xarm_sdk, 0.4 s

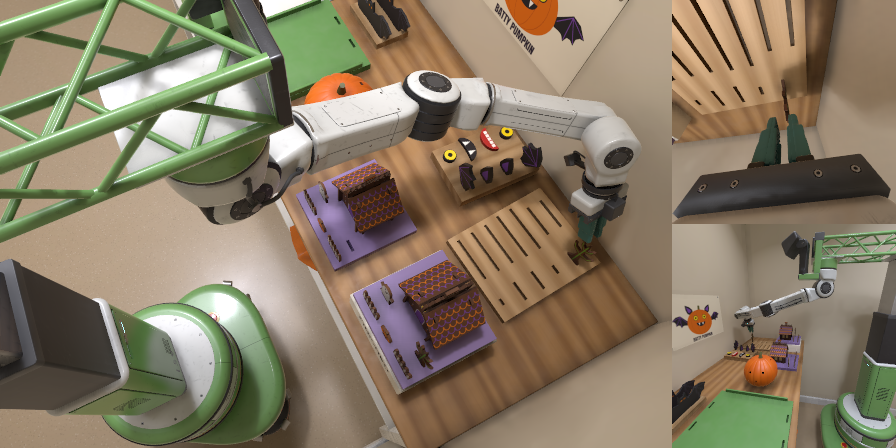R 951 -240 140, 2 -42 -91, 100 6 -1, 15. Base. Camera 331 -334 1076, 16 33 -93, 90 -43 0
arm.set_servo_cartesian([951.4, -239.6, 140.0, -179.5, 25.1, 93.8])
arm.set_gripper_position(135)
base.move(0.0, 0.0, 0.0)

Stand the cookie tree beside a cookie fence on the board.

arm.set_servo_cartesian([956.5, -246.2, 128.6, -179.8, 25.1, 94.3])
